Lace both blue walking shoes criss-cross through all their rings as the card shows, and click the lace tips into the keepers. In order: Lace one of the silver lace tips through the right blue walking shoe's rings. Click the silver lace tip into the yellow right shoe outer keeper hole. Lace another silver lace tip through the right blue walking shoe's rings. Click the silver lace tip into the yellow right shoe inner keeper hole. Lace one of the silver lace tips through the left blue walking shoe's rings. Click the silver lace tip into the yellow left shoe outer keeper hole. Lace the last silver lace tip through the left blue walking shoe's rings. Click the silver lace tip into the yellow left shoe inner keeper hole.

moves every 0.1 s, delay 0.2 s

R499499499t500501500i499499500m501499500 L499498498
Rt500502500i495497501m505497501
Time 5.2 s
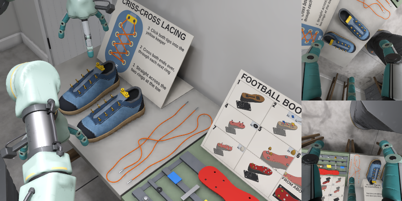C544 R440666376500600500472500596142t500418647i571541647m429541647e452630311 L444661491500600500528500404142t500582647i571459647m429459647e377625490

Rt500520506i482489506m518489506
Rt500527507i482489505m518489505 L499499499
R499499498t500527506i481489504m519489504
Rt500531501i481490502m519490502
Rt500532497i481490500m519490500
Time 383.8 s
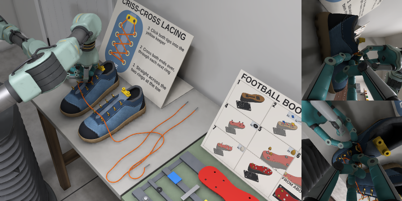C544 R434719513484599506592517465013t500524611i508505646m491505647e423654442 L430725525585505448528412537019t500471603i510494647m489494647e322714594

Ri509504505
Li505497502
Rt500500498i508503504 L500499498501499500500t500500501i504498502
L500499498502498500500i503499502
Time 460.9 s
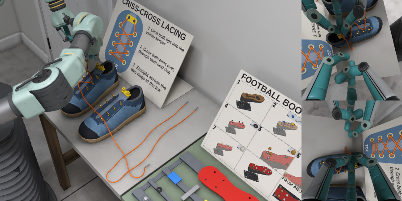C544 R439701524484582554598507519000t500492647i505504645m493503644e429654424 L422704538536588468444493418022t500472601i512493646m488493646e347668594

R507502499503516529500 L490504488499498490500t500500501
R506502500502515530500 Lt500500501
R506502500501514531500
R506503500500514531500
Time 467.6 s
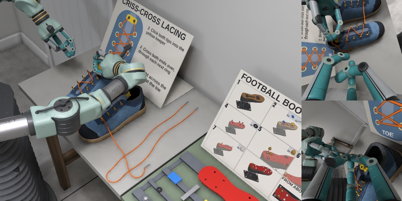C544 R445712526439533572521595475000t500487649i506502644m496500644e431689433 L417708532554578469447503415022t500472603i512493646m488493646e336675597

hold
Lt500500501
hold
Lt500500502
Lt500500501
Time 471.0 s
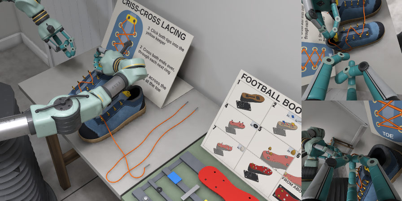C544 R446708526440534572522594474000t500492646i506505645m496505645e432686432 L417708532554578469447503415021t500472601i512493646m488493646e336675597

R496480503486516517500i489490492m506492493 L500492505483480503500
R496481503485518519500i487490491m508492493 L500493505481477504500
R496484504484519521500i486491489m511492491 L501493505479476505500
R496487505484519522500i485492489m514494490 L501493505478476505500t500501498
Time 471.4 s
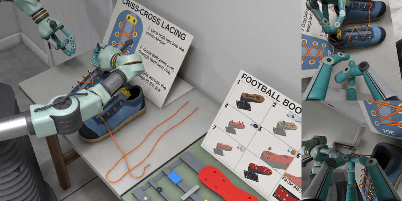C544 R445703527444535575507592462000t500490647i505502644m494501644e433682428 L418706534557576468460491409022t500471602i512493646m488493646e333676598

R495489505485520522500 L502493504477476505500
R495490506486520522500 L502494504477476505500
R495493505486520523500 L502494504477476505500
R495494505487520524500 L502494503477477505500
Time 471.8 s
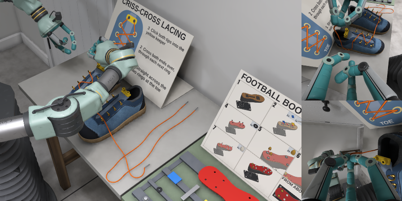C544 R445699529451536579479583449000t500489648i504500644m494500644e434678423 L418704535561572466484469406022t500472601i512493646m488493646e329678599

R496496505488521524500 L502494504476478506500t500499501
R496498505489521524500 L503493504475478506500t500499502
R496499505489520524500 L503494504475479506500
R496501504490520525500 L503494503475479506500
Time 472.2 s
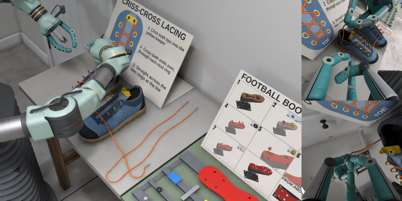C544 R444697531460537584447565446000t500489648i504500644m494500644e435674418 L419703537566566465511445417021t500472601i512493646m488493646e326680599

R496503504491519524500e498485498 L504495503475479506500
R495504503492518522500 L504495503474480506500t500501498
R496504503494515518500 L504495502474480506500
R497503502496511512500 L504495502473481506500
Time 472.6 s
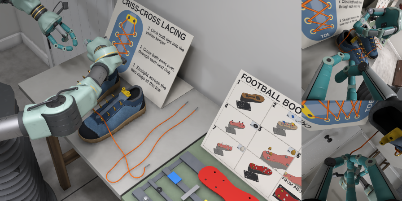C544 R443698534471537588417537457000t500489648i504500644m494500644e435669416 L421701539571561463536425445022t500471603i512493646m488493646e323681599

R498502501498506507500 L504495502473481506500
L504495502473482506500
L504496502473482507500t500499501
L504496501473483507500t500499502
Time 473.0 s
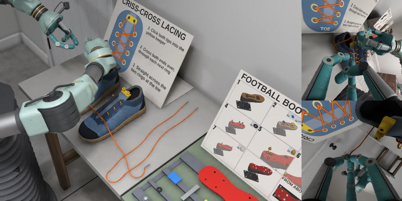C544 R442699535477538590408520468000t500489648i504500644m494500644e434666416 L422700540574555462549417475021t500472601i512493646m488493646e321683599

L504497501472483507500
R499499498500500500500 L504496500472484507500
L504497500471484507500e498501501
L504497499471485507500t500500498
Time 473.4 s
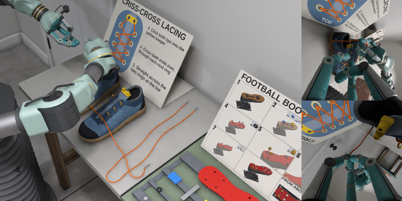C544 R442700535477538590407519468000t500489648i504500644m494500644e434666416 L424698541578550461558419512022t500472602i512493646m488493646e320684600

R499498499 L504498499471485507500t500501498
L504499498471486507500
L504499498470486507500
L504499498470487507500
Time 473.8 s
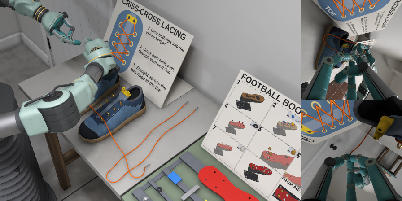C544 R442700535477538590407518468000t500489648i504500644m494500644e434666416 L426698541581542460558437552022t500472601i512493646m488493646e318684600

L504499497471488507500t500499501
L505499495473489507500t500499502
L505499494477491505500
L505499494484494504500
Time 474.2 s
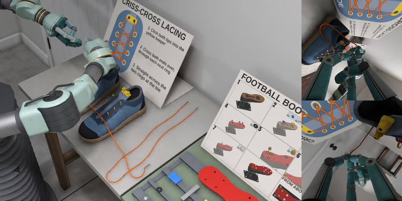C544 R442700535477538590407518468000t500489648i504500644m494500644e434666416 L428698541584537460553461575021t500472601i512493646m488493646e318686599

L504499495490496502500
Lt500501498
hold
hold
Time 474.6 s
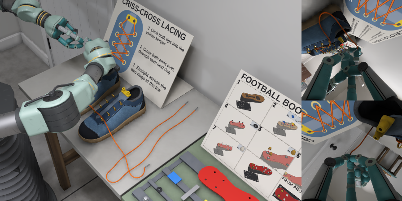C544 R442700535477538590407518468000t500489648i504500644m494500644e434666416 L430698539586532459547485587022t500471603i512493646m488493646e320688599

hold
hold
Lt500499501
Lt500499502
R500498499
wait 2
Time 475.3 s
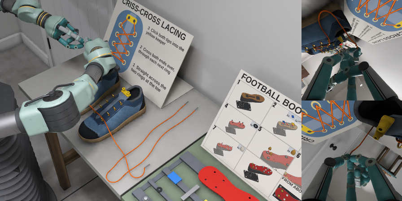C544 R442700535477538590407518468000t500489648i504500644m494500644e434666416 L430698539586531460546486588022t500472602i512493646m488493646e320688599

Lt500501498
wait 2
L502499499500502499500
L505500499499504498500
L510502500497507496500t500499501
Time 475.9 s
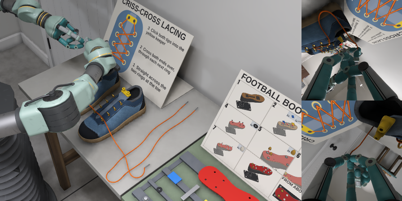C544 R442700535477538590407518468000t500489648i504500644m494500644e434666416 L430698539586531460546486588021t500472601i512493646m488493646e320688599

L514503500496509495500t500499502
L515502500496508495500
L513501499498505496500
L509500497e512502499
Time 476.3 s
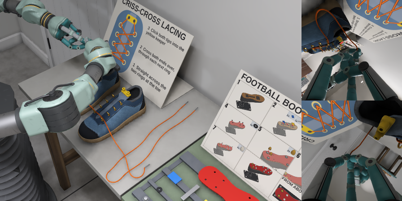C544 R442700535477538590407518468000t500489648i504500644m494500644e434666416 L433698539584527453552487585022t500472602i512493646m488493646e321689599

L507500496500501499500t500501498e509501500
Ri497502499m505502499 L505499496e508499500
Ri495503498m508504498 L504499496m499500501
Ri493504496m511505496
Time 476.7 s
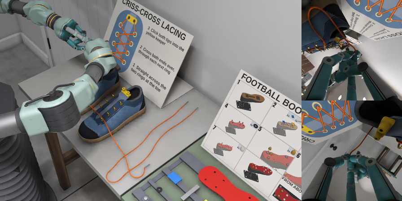C544 R443700535477538590407518469000t500489648i505500644m494499644e434666416 L437699539583524449555487583021t500472602i512493646m490493645e324690599

Ri490503494m513504494
Ri487502492m515503492 Lt500499501
Ri483500490m516502491 Lt500499502
hold
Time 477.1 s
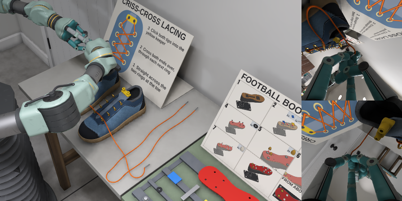C544 R443699535478538590407519469000t500490647i506503644m496502644e434666416 L437699539582524449555487582019t500472601i512493646m493492644e325690599

hold
L501499498t500501498
L502500497
L503501496
hold
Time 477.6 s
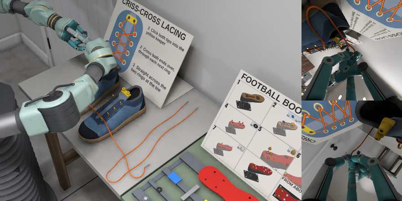C544 R443699535478538590407519469000t500491647i506504644m496503644e434666416 L437699539582524448555487582020t500471603i512493646m494492644e325690599

hold
hold
Ri492495498m503497498 Lt500499501
Ri490494497m504495497 Lt500499502
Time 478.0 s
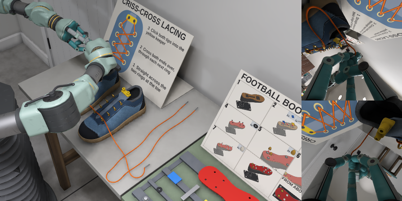C544 R443699535478538590407519469000t500491647i506504644m496503644e434666416 L438700538582524448555487582019t500472600i512493646m494492644e326690599

Rm506494495
Ri487495493m509495493
Ri486497492m513497492 Lt500501498
Ri486499491m515498491 Li490506497m505505499
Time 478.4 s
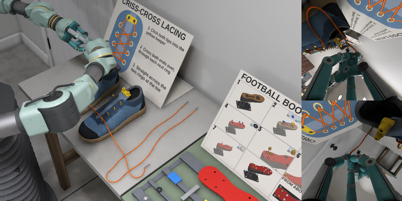C544 R443699535477538590407519469000t500489648i505501645m494501644e434666416 L438700538582524448555487582019t500472602i512493646m493493644e326690599

hold
L500499497500500500500i492505497m506507498
L500499498i493504497m507510496
Li490505494m508512494
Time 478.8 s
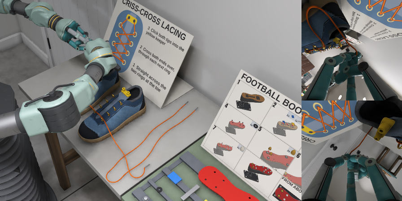C544 R443700535477538590407519469000t500489648i505500644m495500644e434666416 L438700538582524448555487582012t500472600i506496645m495495644e326690599

Lt500499501i487505492m509514492
Lt500499502i484504490m510514490
Li482502489m511513489
Li480500489m511511490
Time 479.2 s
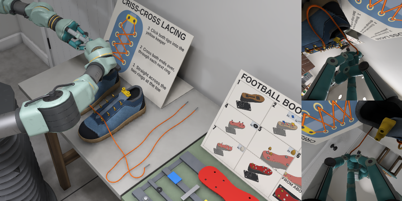C544 R443700535478538590407519469000t500489648i505500644m495500644e434666416 L438700538582523448556487582010t500472600i506499645m496498644e326690599

hold
hold
Lt500501498i508495502m490494503
Li508496500m489494503
Lt500500499m488494503
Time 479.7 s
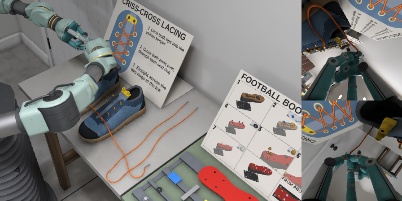C544 R443699535478538590407519469000t500489648i505500644m495500644e434666416 L438700537582524448556487582010t500471602i505500644m495499644e326690599

Li507497501m487496504
Lt500500501i502497502m493498503
Lt500500502i499497502m496499503
hold
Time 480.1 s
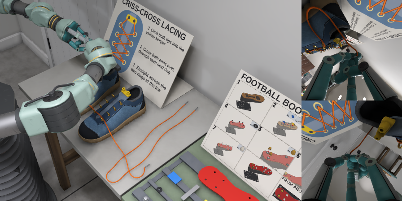C544 R443699535477538590407519469000t500489648i505500644m495500644e434665416 L438700538582524448555487582018t500472601i513496645m492494644e326690599

hold
Lt500500498
Lt500500497m496499502
hold
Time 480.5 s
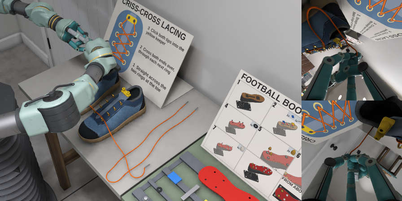C544 R443699535477538590407519469000t500489648i505500644m495500644e434666416 L438700538582524448555487582019t500472603i512493647m493494644e326690599

hold
Lt500500501
hold
Lt500500502
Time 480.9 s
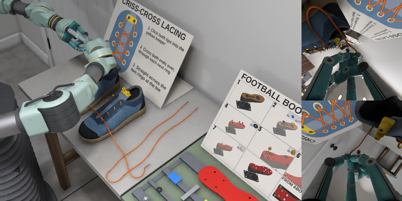C544 R443699535477538590407519469000t500489648i505500644m495500644e434666416 L438700538582524448555487582018t500472600i512493647m493494644e326690599

R497500500501500501500 Lt500500502
R497500500504499503500 L499498498
R497501500507499505500 L498498498
R498502499511498508500 L498498498t500500498
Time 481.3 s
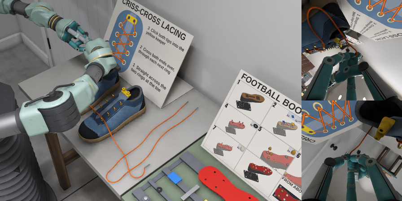C544 R443699535477538590407518469000t500489648i505500644m495500644e434666416 L438700538582524448555487582018t500472602i512493647m493494644e326690599

R498502499513498509500 L498498498m491499504
R499502498515497510500 Lm487499505
R499502499514498509500 Lm490499505
R499502499512498508500 Lm495499502
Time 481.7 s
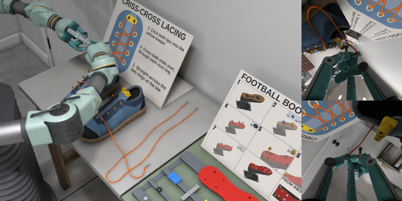C544 R442700535473525593406514469000t500489648i505501644m495501644e436676414 L438700538582524448555487582019t500472601i512493647m492494645e326690599

R498502499508499506500 L499497498t500500501m497500501
Lm498500501
Lt500500502
hold
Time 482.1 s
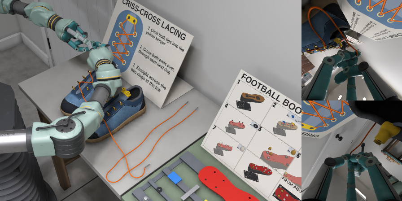C544 R443700535469510595406510468000t500489648i505501644m495501644e436689413 L437700538582524448555487582020t500472601i512493647m491493645e326690599

hold
Lt500500498
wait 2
L497498499
R499498499 L496497499
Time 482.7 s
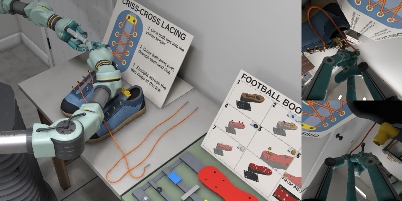C544 R442700535469509595406509469000t500489648i505501644m495501644e436690413 L437700538582524448555487582019t500472601i512493647m492493645e325690599

R501498500499501502500 L496497500497497501500t500500501
R505498500496503505500 L499497500494494502500
R509498501493505510500 L505497500491489503500t500500502
R513497501491506513500 L510497500488486504500
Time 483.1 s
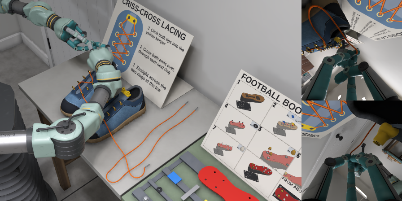C544 R443700535469510595405509469000t500489648i505501644m495501644e436690413 L437700539583523449555488583020t500472601i512493647m491493646e324690599

R515497502490507516500 L513497499486485504500
R516497502490508516500 L514496500486484504500t500500498
R514497502491507514500 L512496500488487503500
R510498501492506510500 L508496500492490502500
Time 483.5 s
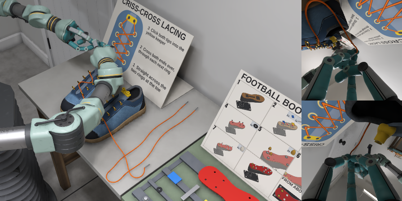C544 R447700536474515595404491475000t500490648i505501644m495501644e436685414 L440699539589521459541502591021t500472603i512493647m489493647e327693599

R506498500495504506500 L504497500495494500500
L501497499498497500500
Lt500500501
hold
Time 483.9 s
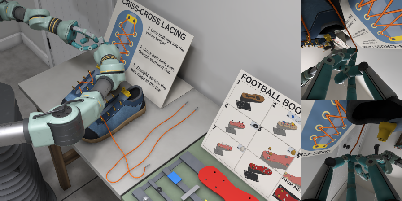C544 R451700537478520596404478483000t500490648i505501644m495501644e436679416 L443698540592520467531512594021t500472600i512493647m489493647e331698598

Lt500500502
hold
hold
Lt500500498
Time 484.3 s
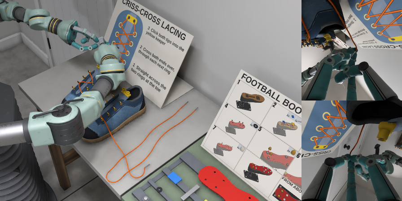C544 R451700537479520596404477483000t500490648i505501644m495501644e436679416 L443698540592520467531512594021t500472602i512493647m489493647e331698597

Li498501500m501501500
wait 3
Lt500500501
hold
Lt500500502
hold
hold
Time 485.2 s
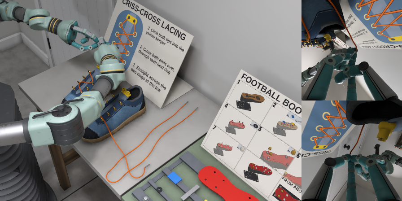C544 R451700537479520596404477483000t500490648i505501644m495501644e436679416 L443698540592520467531512594019t500472601i510494646m490494647e331698597

Lt500500498
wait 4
L501499499t500500501
L503500499
L506501500500500499500t500500502
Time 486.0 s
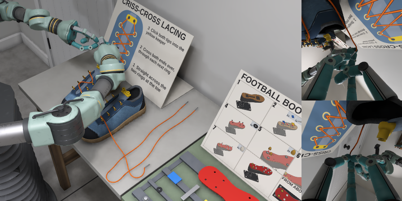C544 R451700537479520596404477483000t500490648i505501644m495501644e436679416 L443698540592520467531512594019t500472600i510494646m490494647e331698598

L507501500
L506501500501501499500
L505500500t500500498
hold
